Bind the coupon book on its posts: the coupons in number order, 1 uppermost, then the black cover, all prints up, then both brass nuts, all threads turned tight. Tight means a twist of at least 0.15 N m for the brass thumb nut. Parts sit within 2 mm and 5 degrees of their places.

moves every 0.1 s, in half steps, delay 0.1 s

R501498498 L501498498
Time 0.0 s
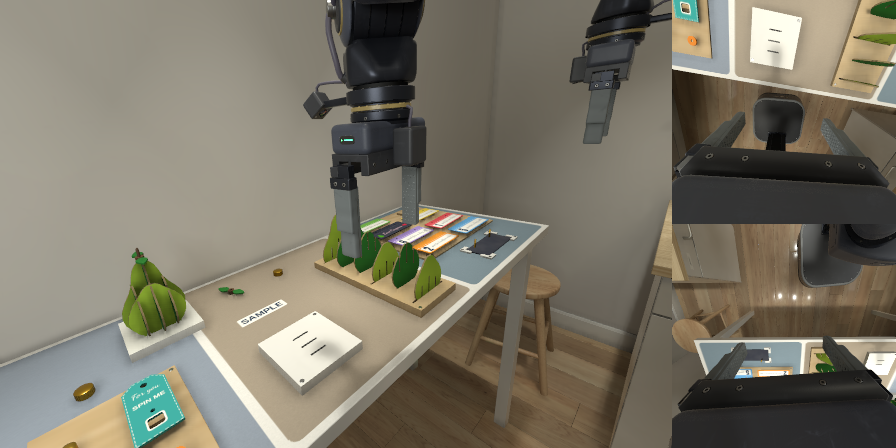C519 R604515371500600500432500427110e652453309 L513534330500600500568500573110e521453255

B502498500
R500498496 B507492498
L501500498 B513483497
B520474495
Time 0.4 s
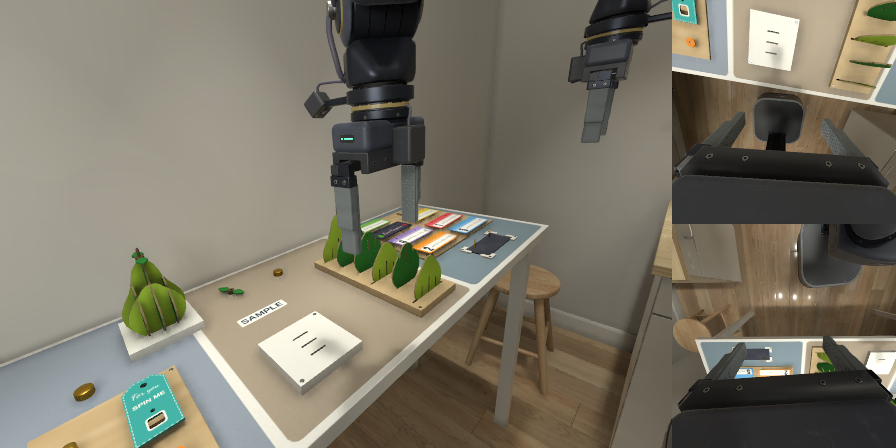C519 R605515373500600500431500427110e652453311 L513533332500600500569500573110e522453257

R502502505 B526467494
B531461493
B535456492
B538452490
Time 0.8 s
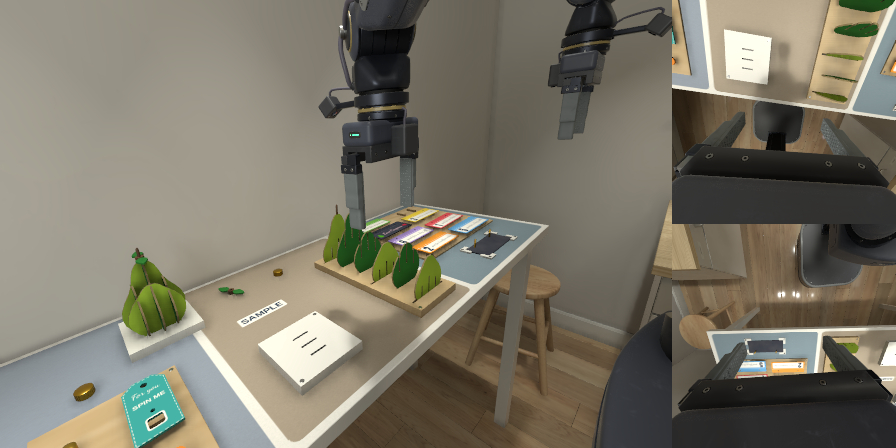C519 R609515393500600500430500428110e655453328 L516534354500600500570500572110e523453276

B539450490
B541448490
B540449490
B540449490
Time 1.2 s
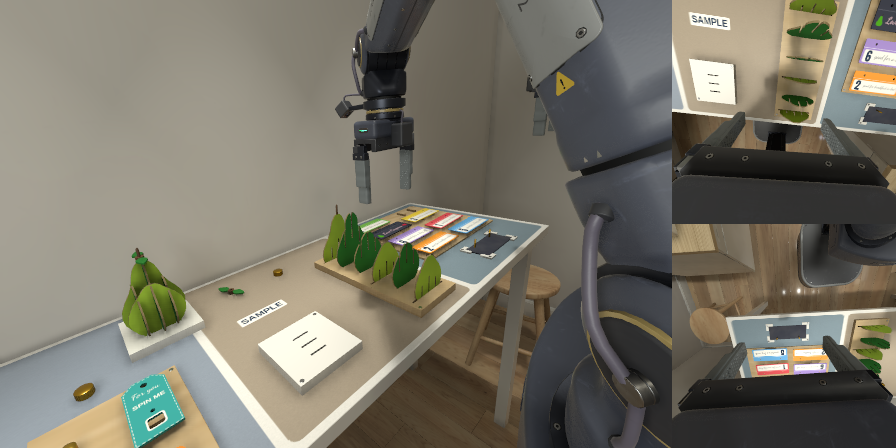C519 R616515421500600500428500431110e660453353 L522534384500600500572500569110e526453305

B537453492
B533458492
B528465493
B524470494
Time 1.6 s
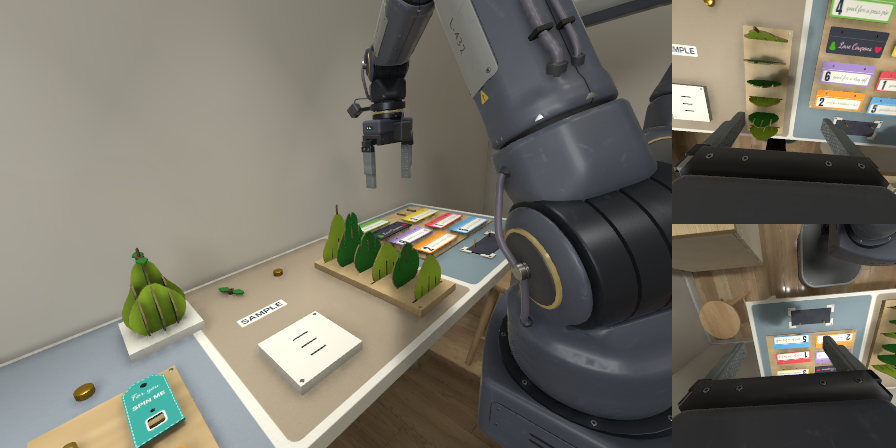C519 R623515445500600499426500433110e665453377 L528534412500600499574500567110e530453333

B518478496
B511486497
hold
hold
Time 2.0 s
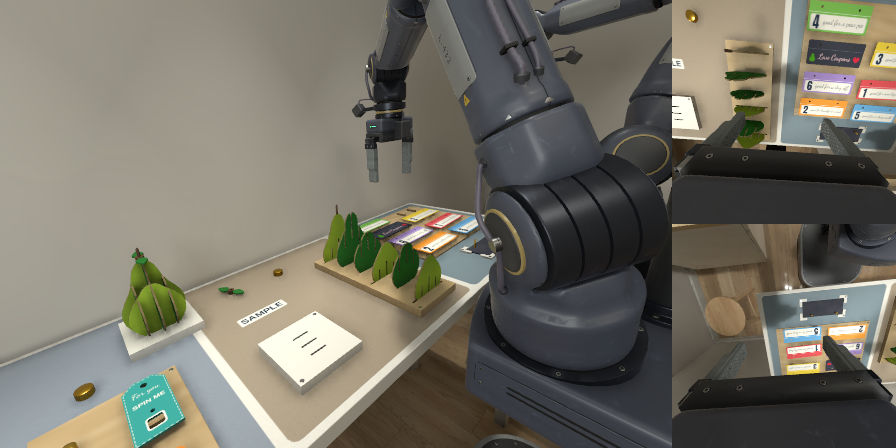C519 R626515456500600499425500433110e668453390 L531534423500600500575500567110e533452347

hold
hold
hold
hold
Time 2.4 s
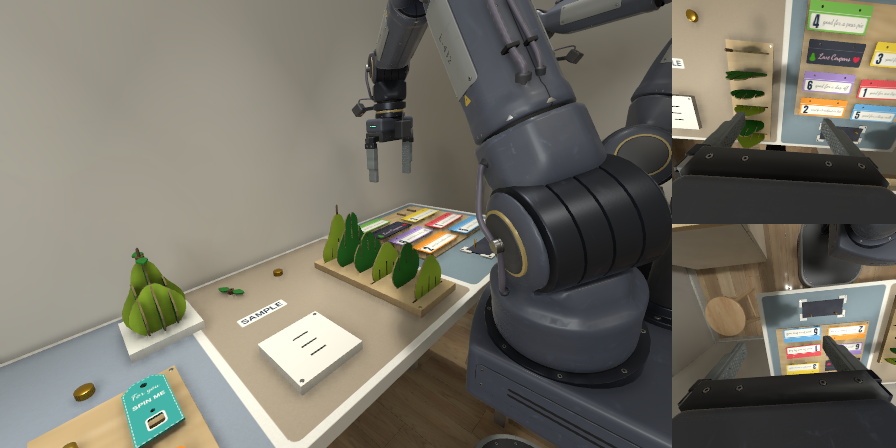C519 R626515455500600500425500433110e668453390 L531534423500600500575500567110e533453347

hold
hold
R496512500500490500460 L505510504500512500460
R489528506502476501460 L511524515500528500460
R480554514502458501460 L521546529502550501460
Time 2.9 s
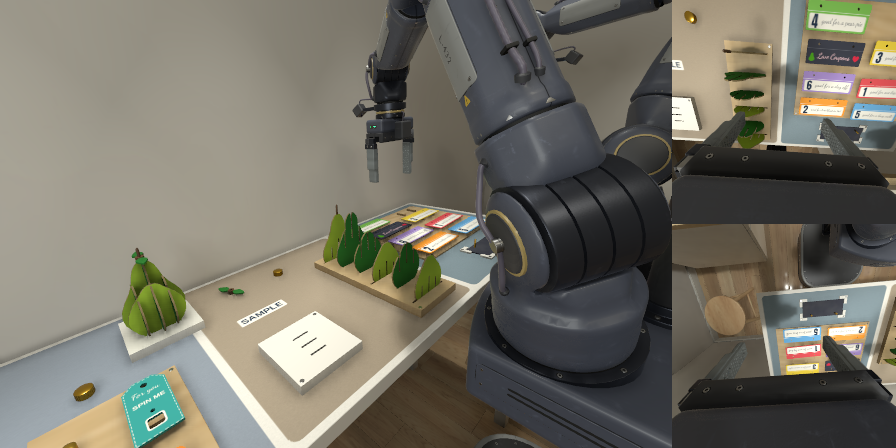C519 R625517456500600500429500429110e667452391 L532535424500600500579500561110e532454350

R471576519500440500461 L529566541502570501500
R467590524500430500500 L534578550500582500465
R465596525502426501500 L537582555500590500500
R465596525502424501500 L537582553500592500500
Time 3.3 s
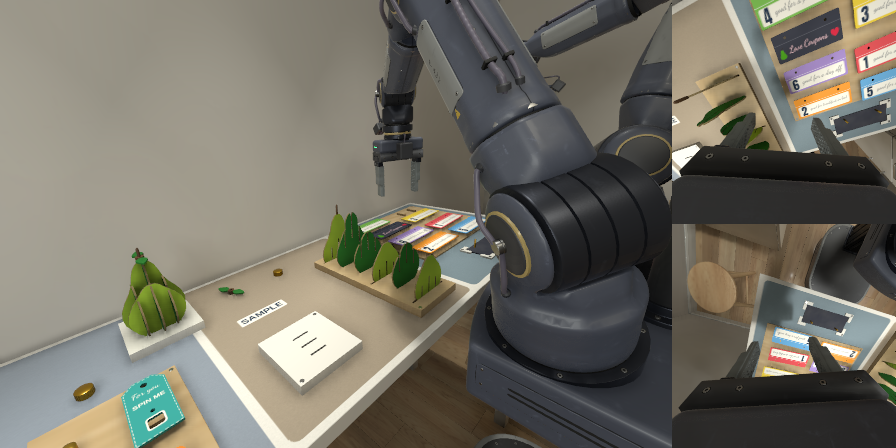C519 R619535461500600499468499405068e654448399 L538550434500600499599500512069e531463364

R465598523502422501500 L540582552503592499500
R465598525502422501500 L537582553503590499500
R466594526502424501500 L532574549502582501500
R467594524502426501500 L526564534500564500500
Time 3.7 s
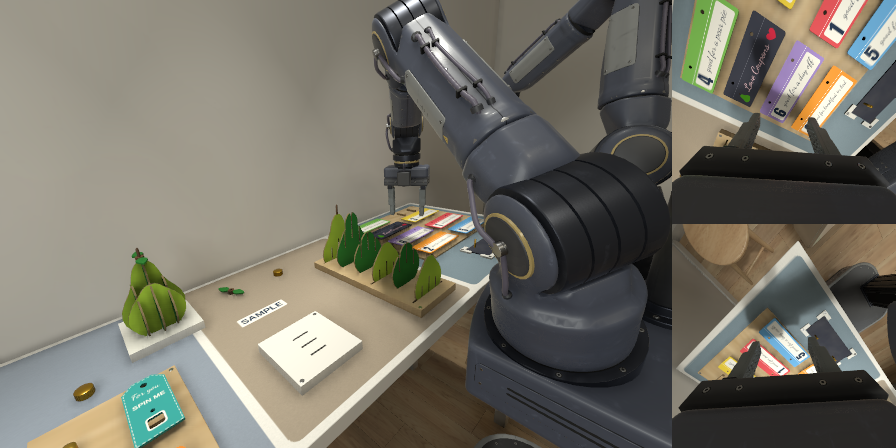C519 R611557467500600500526500403067e632449413 L546569446500600500584500446067e531478379

R471582521502434501500 L514550518500540500500
R477558515502452501500 L507536509502518501500
R484536507500470500500 L504526501
R493516502500486500500 L501514498
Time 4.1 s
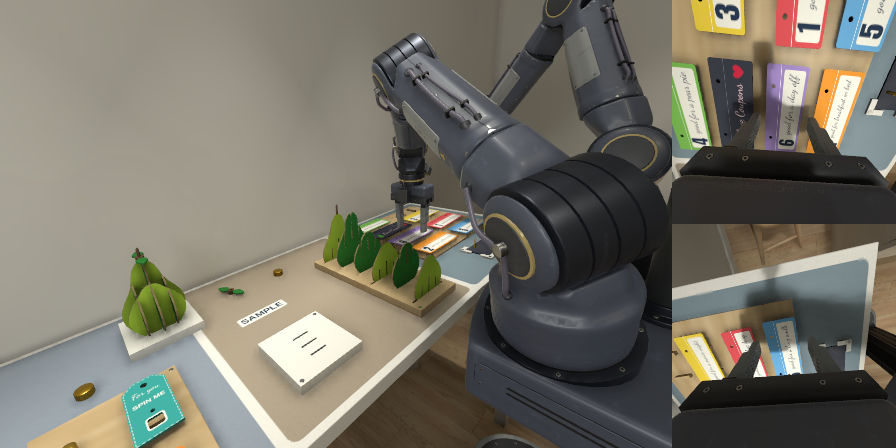C519 R606572471500600500562500421067e625454423 L549579450500600500567500426067e531484383

R496504499502496501500 L499506497
hold
hold
R501496498
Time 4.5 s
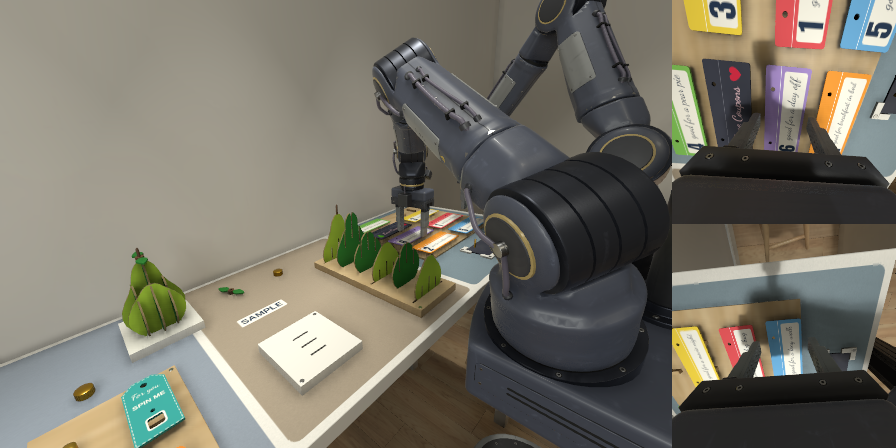C519 R605574472500600500567500426067e623455425 L549581451500600500567500426067e531485384

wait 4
R500496496 L500496496
hold
hold
hold
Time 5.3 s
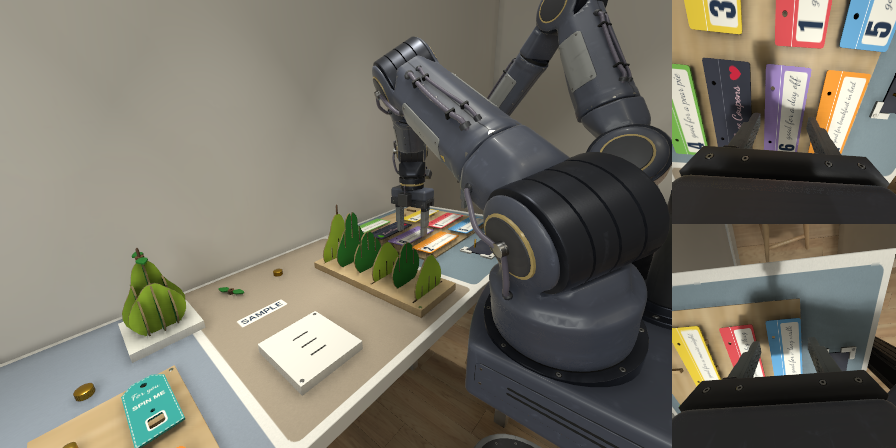C519 R605574472500600500567500426067e624455425 L549581450500600500567500426067e531484384

L501504498
L501510498
L501512498
L499512497
hold
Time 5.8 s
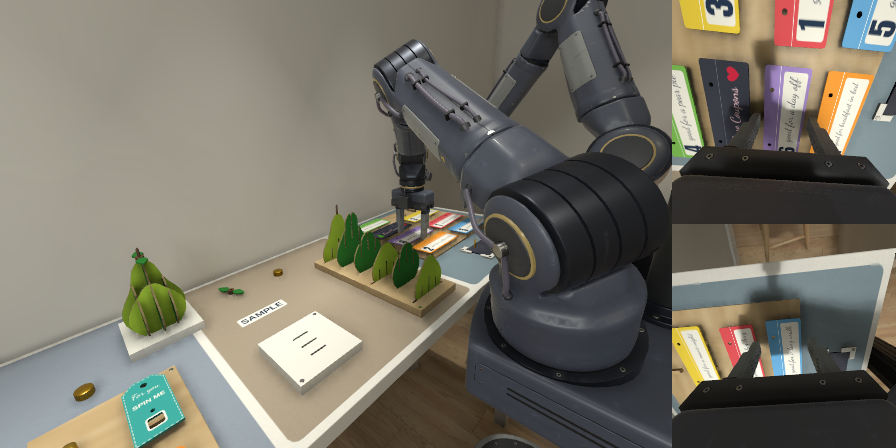C519 R605574472500600500567500426067e624455425 L550583450500600500567500426067e531485384

L501500498
L501498498500502500481
hold
hold
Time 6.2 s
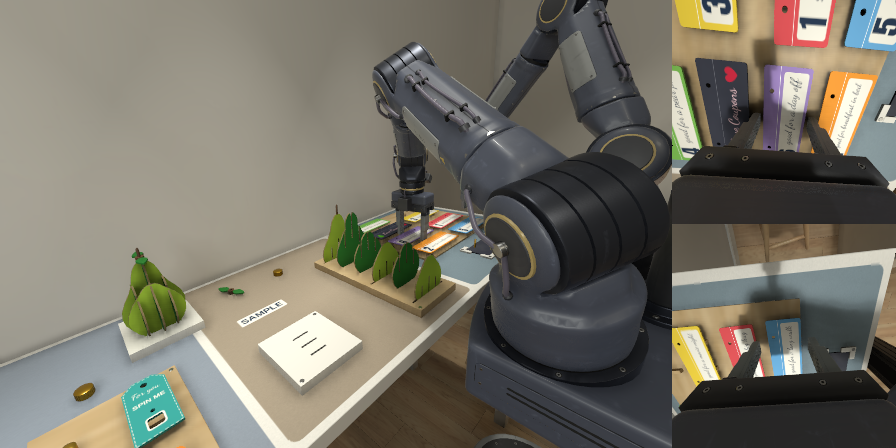C519 R605574472500600500567500426067e624455425 L549584450500600500567500426067e531486385

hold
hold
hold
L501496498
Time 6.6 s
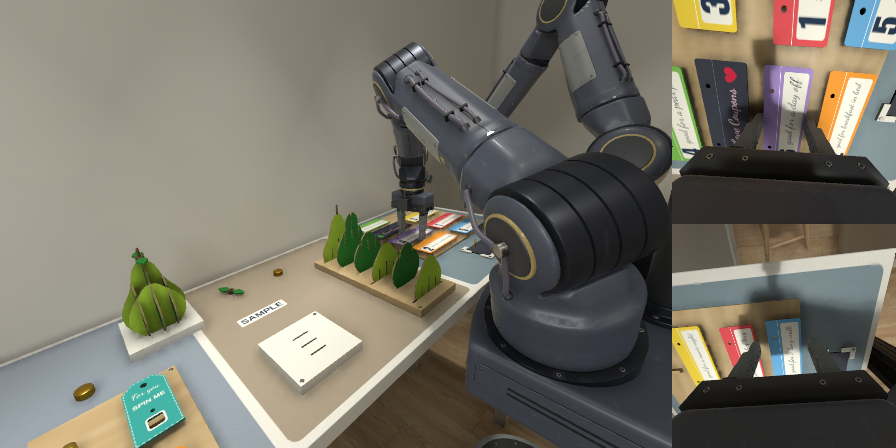C519 R605574472500600500567500426067e624455425 L549584450500600500567500426058e531486385

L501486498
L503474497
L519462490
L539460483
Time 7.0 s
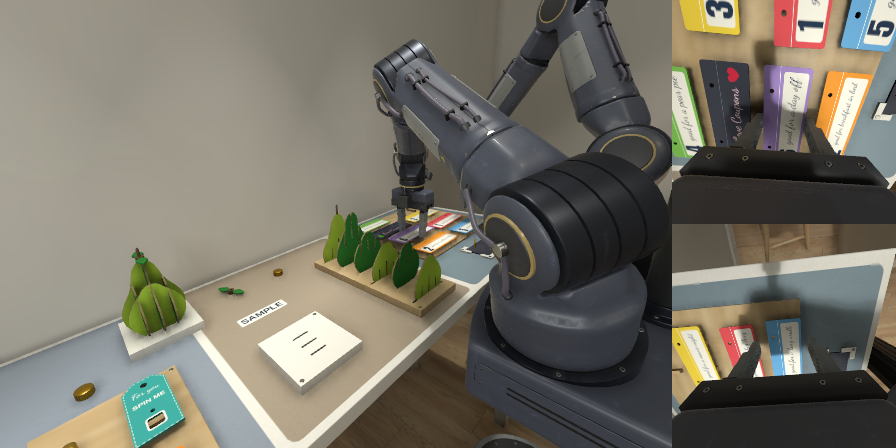C519 R605574472500600500567500426067e624455425 L550581451500600500567500426058e531485384

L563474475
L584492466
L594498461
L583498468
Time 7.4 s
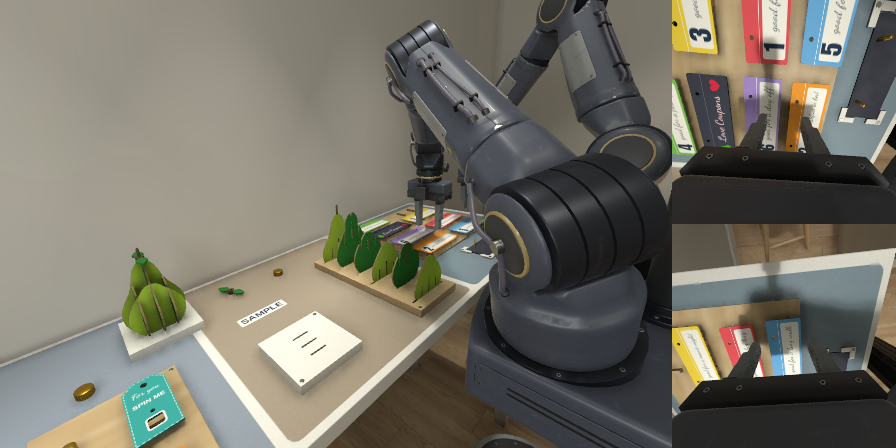C519 R605574472500600500567500426067e624455425 L565576445500600500567500426048e540478382

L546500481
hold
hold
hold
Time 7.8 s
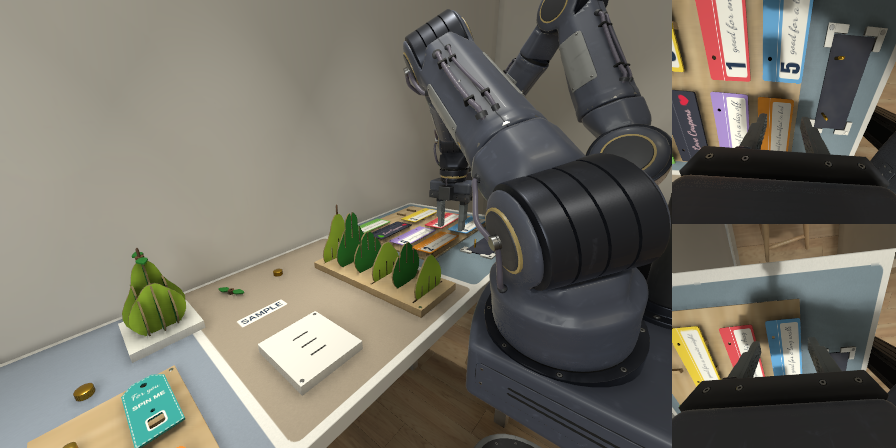C519 R605574472500600500567500426067e624455425 L574576442499600500567500426048e543477381

hold
L489498500500500500515
L476498506
L454498514
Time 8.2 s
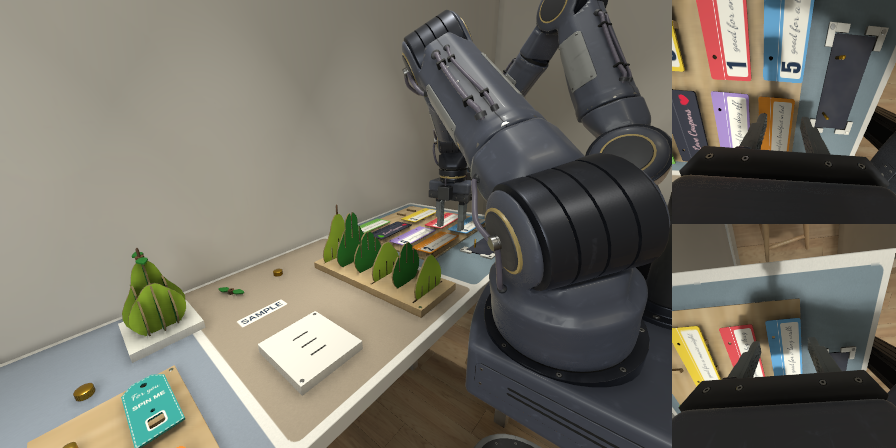C519 R605574472500600500567500426067e624455425 L573576442500600500567500426048e543477382

L436496520
L425496522
L422498523
L440508517
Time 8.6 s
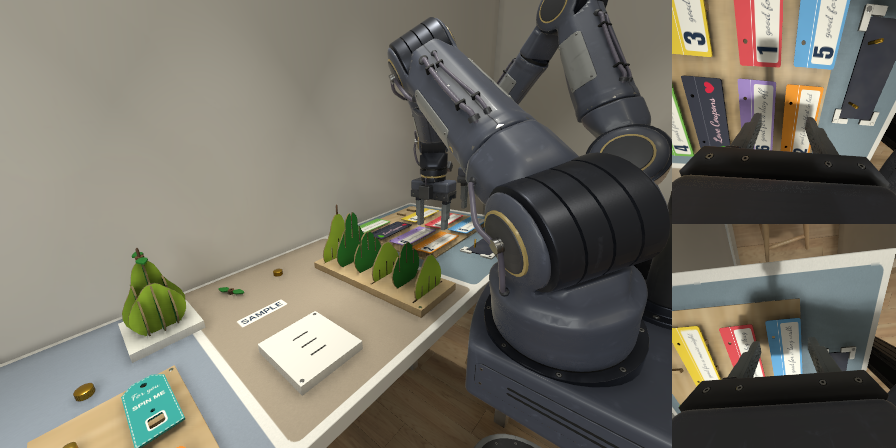C519 R605574472500600500567500426067e624455425 L560575446500600500567500426063e536479382

L459516512
L479520505
L491520501
L497514497
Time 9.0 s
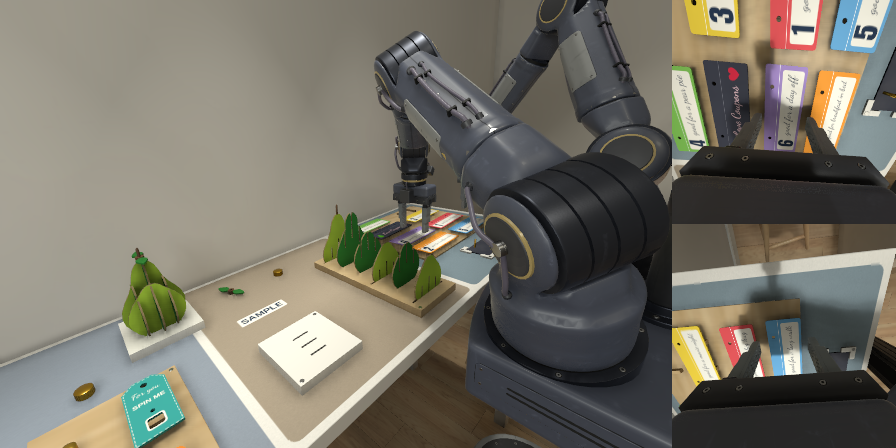C519 R605574472500600500567500426067e624455425 L550579450500600499567500426063e532484383

L499504497
L501500498
hold
hold
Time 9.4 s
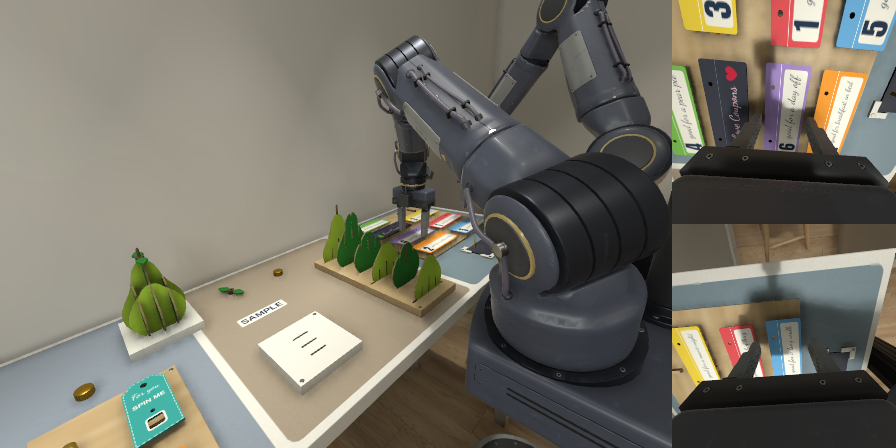C519 R605574472500600500567500426067e624455425 L550581450500600500567500426063e532484384

hold
L499502497
L499508497
L500512496
L501512496
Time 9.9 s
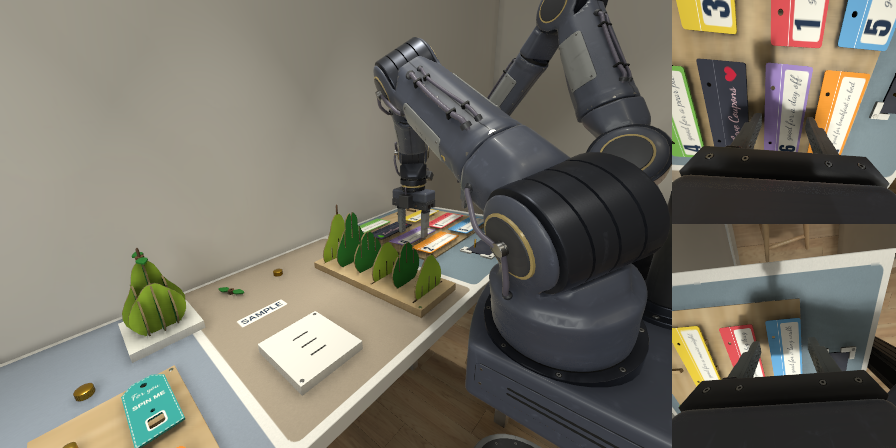C519 R605574472500600500567500426067e624455425 L550582450500600500567500426063e532485384

hold
hold
L499498497503500499485
L499498497
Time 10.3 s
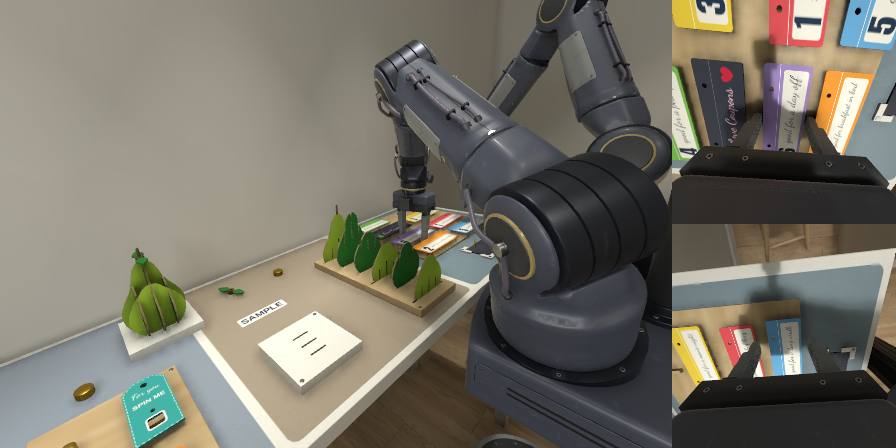C519 R605574472500600500567500426067e624455425 L550583450500600500567500426063e532485384

L499498497500500500500
L501498498
hold
hold
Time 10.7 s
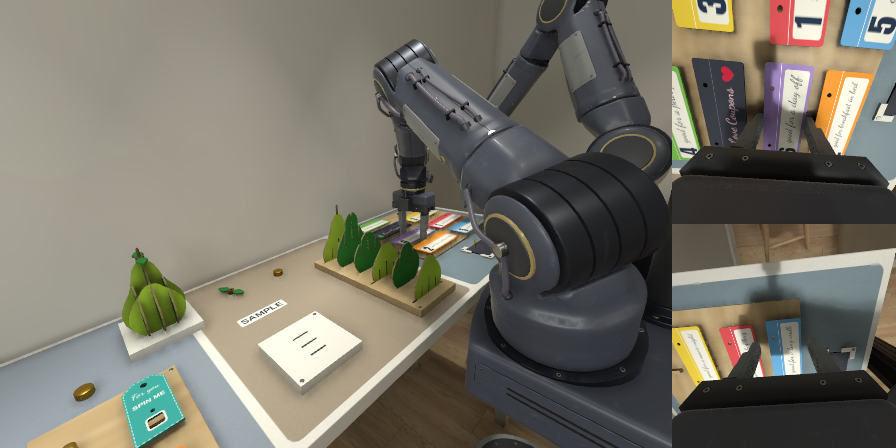C519 R605574472500600500567500426067e624455425 L550583450500600500567500426058e532485384

L499496497
L499486497
L503474497
L519464490
L536460484
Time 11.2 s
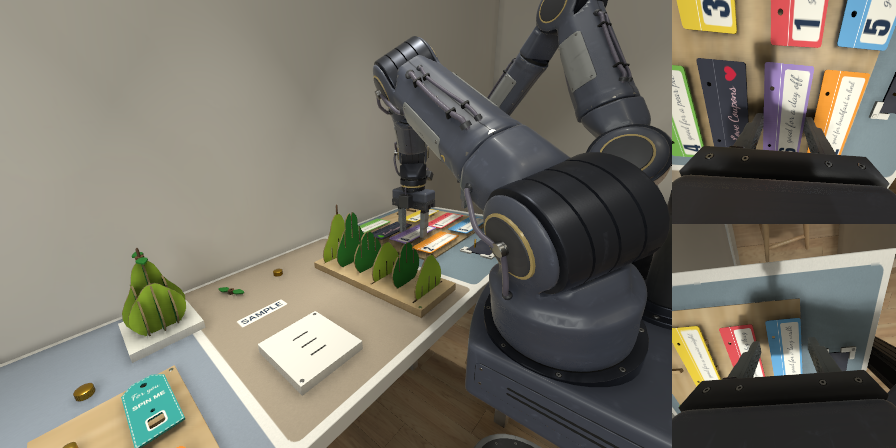C519 R605574472500600500567500426067e624455425 L550581450500600500567500426058e532484383

L563472475
L583490468
L594500463
L594500461
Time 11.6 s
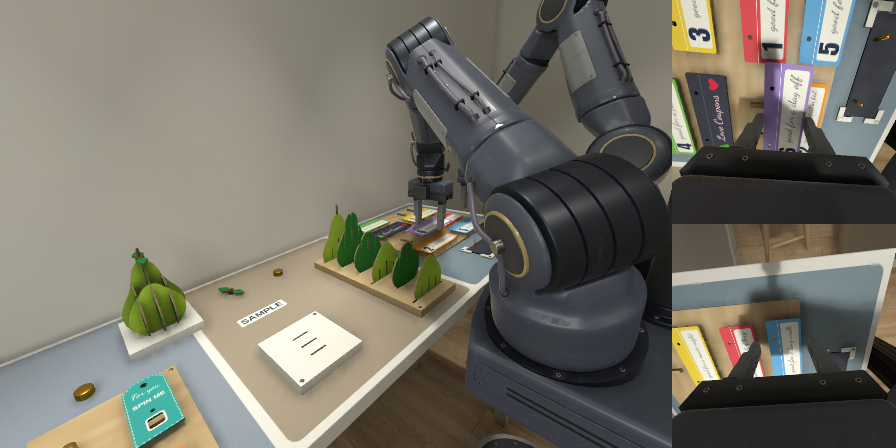C519 R605574472500600500567500426067e624455425 L566575444500600500567500426058e540477381

L592500463
L594498463
L588500467
L576500469
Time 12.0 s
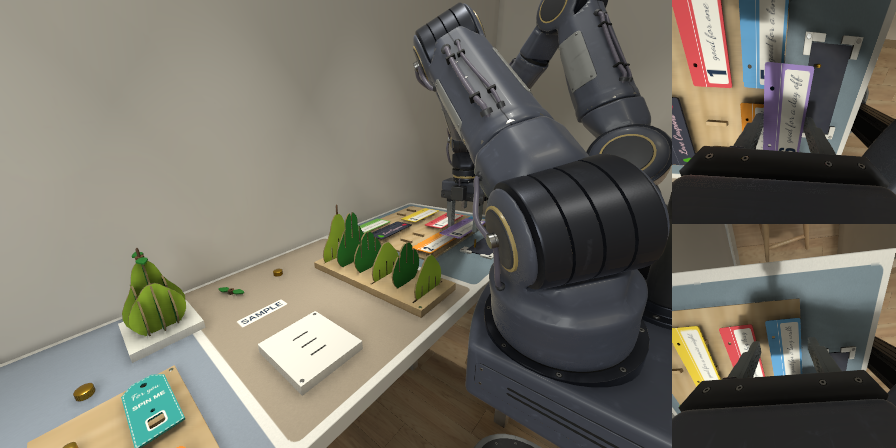C519 R605574472500600500567500426067e624455425 L584576437500600500567500426058e549475381

L557504475
L531508486
L516512493
L506512496
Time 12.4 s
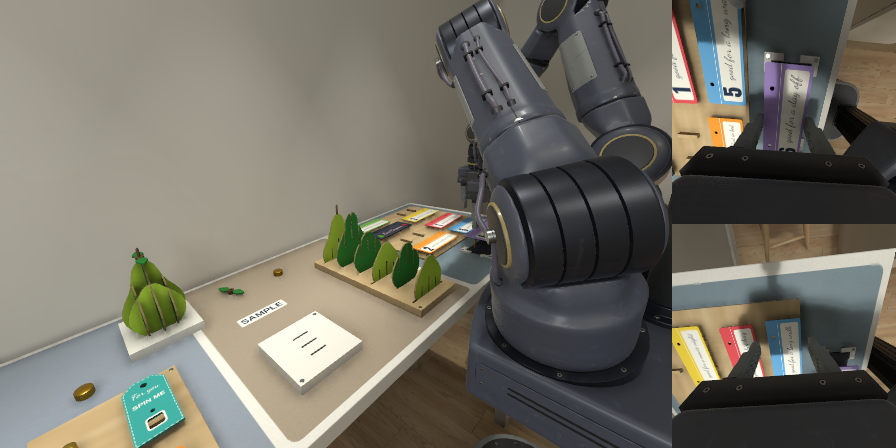C519 R605574472500600500567500426067e624455425 L596577433500600500567500426058e557475381

L501508496
L499504497
hold
hold
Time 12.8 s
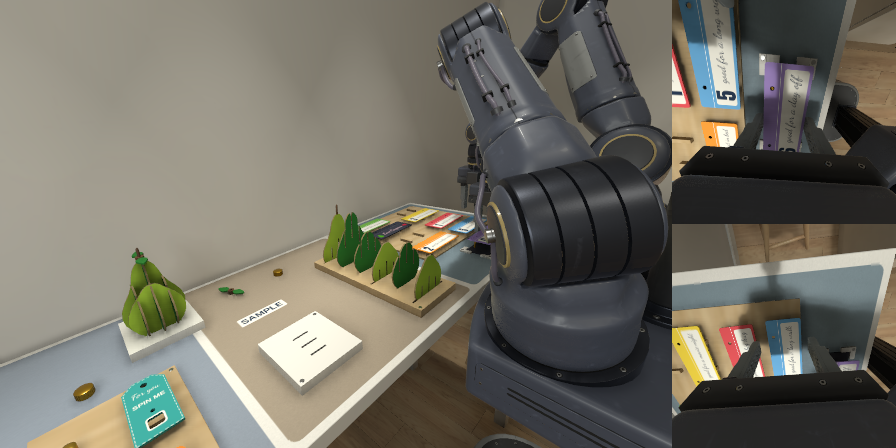C519 R605574472500600500567500426067e624455425 L597579433500600500567500426058e557476381

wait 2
L499500497500498500500
L499504497
L499506497
L499508497
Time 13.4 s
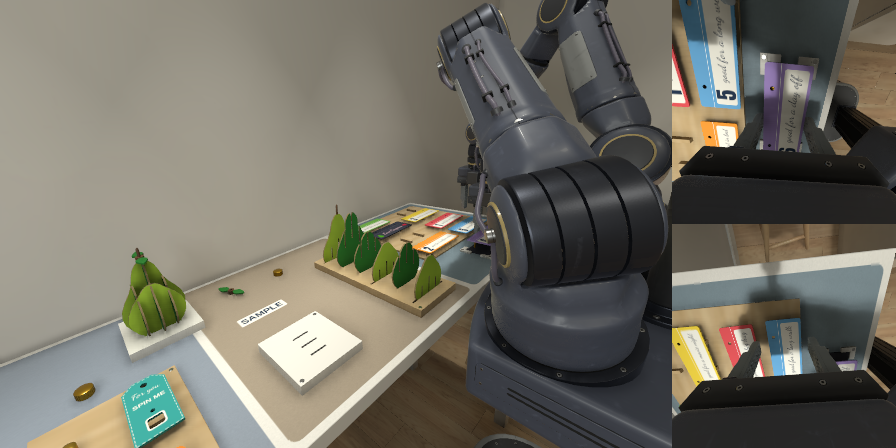C519 R605574472500600500567500426067e624455425 L597580433500600500567500426058e557476382

L499510497
L500510496
L500508496
L500506496
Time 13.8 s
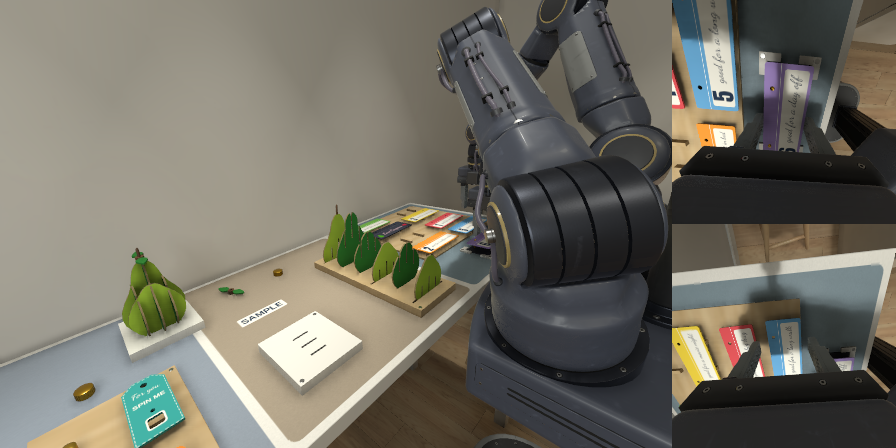C519 R605574472500600500567500426067e624455425 L597582432500600500568500426058e558477382

L501504498
L501502503
L501502498
L498502493
